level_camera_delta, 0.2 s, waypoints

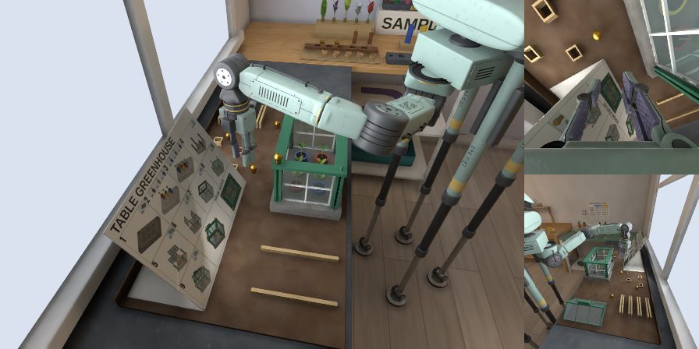R -71 605 714, 3 100 -7, 78 -7 -62, 36. Base. Camera 750, -2 69 72, 100 2 0

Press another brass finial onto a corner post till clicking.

R511534537504487502500 B500500500
